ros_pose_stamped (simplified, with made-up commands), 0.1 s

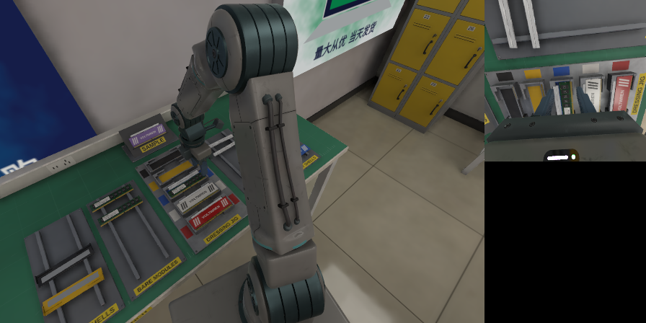R 508 18 64, 0 -1 -100, -97 -23 0, 44. Base. Camera -7 116 674, 59 -29 -76, -44 -90 0
pose: {position: {x: 0.5081, y: 0.0179, z: 0.0642}, orientation: {x: 0.784, y: -0.620, z: 0.003, w: 0.002}}
gripper: {position: 0.0435}
base: {forward: 0.0000, left: 0.0000, turn_left: 0.000}

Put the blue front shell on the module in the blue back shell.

pose: {position: {x: 0.4988, y: -0.0417, z: 0.0644}, orientation: {x: 0.784, y: -0.620, z: 0.001, w: 0.003}}
